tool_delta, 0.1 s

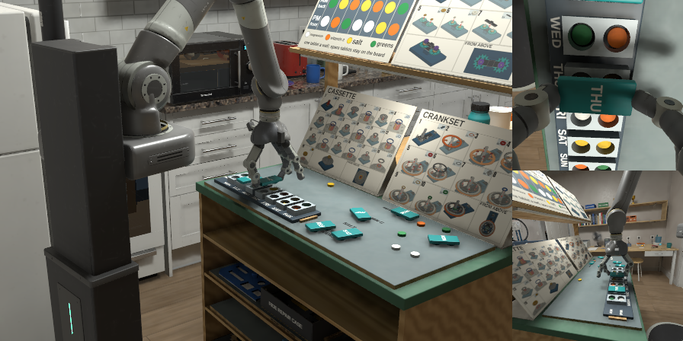R 39 619 1785, 0 100 0, 82 0 57, 67, tips 0 -48 175, 30 95 176, 0 43 175, -30 95 177. Base. Camera 702, 0 32 95, 100 0 0

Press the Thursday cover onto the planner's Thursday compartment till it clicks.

R500500500500500500485t500530493i500500500m500458484r500500500 B500500500
